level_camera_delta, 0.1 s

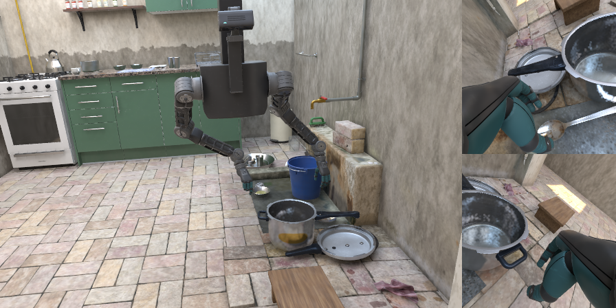R 56 864 1835, 3 100 5, 35 4 -94, 23, tips 15 20 125, 15 73 126, 6 44 74, -10 40 66. L 504 882 1954, -14 96 23, -34 -26 90, 57, tips 15 -11 124, 21 -83 125, 4 -83 125, -12 -84 122. Base. Camera 1164, -2 32 95, 100 6 0

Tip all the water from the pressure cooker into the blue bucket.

R500500500500500500499t501500499i500500500m499500500r500500500 L500500500500500500501t500500500i500500500m500499500r500499500 B501516437
